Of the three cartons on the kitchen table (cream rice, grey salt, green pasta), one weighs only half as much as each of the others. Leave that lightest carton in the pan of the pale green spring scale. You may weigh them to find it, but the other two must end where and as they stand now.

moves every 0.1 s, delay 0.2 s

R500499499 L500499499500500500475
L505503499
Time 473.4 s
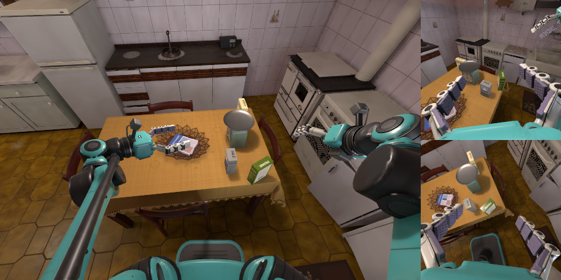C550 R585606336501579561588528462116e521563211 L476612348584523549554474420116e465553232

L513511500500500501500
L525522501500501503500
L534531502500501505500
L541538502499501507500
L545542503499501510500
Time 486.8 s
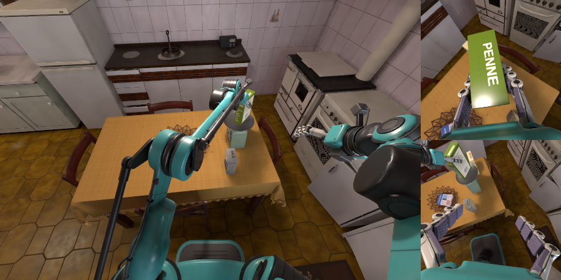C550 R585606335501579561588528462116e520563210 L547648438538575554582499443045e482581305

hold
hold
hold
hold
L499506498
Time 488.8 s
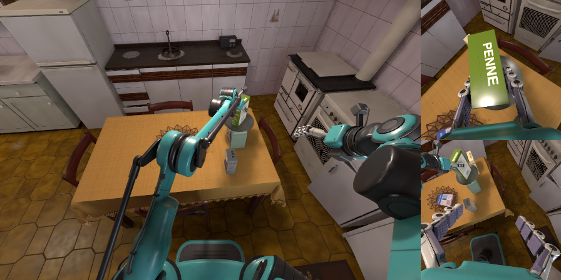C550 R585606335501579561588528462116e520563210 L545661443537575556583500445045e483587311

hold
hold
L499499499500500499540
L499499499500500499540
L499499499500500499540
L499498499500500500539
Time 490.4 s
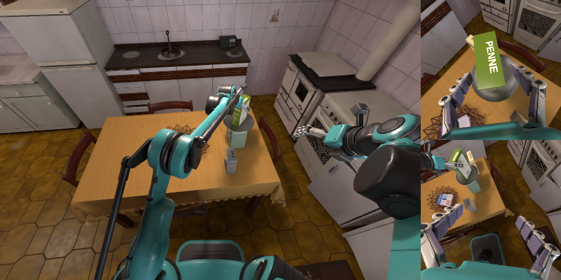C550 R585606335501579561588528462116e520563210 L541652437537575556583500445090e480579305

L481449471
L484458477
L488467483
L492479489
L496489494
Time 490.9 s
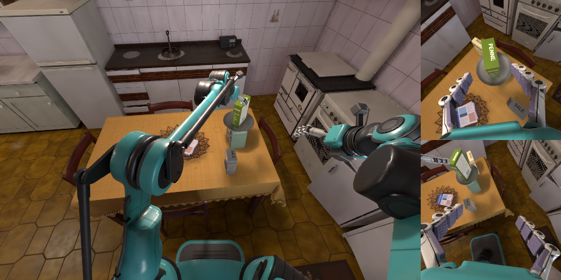C550 R585606335501579561588528462116e521563211 L533630425537575555583500445090e474566290

L498495497
hold
hold
hold
hold
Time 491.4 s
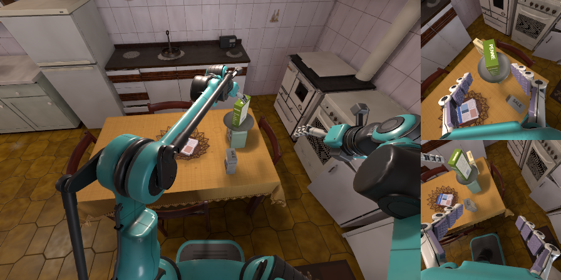C550 R585606335501579561588528462116e521563211 L531625422537575555583500445090e472563286

hold
hold
hold
hold
hold
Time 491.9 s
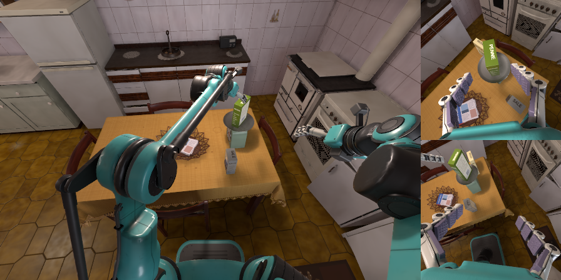C550 R585606335501579561588528462116e521563211 L531625422537575555583500445090e472563286

done
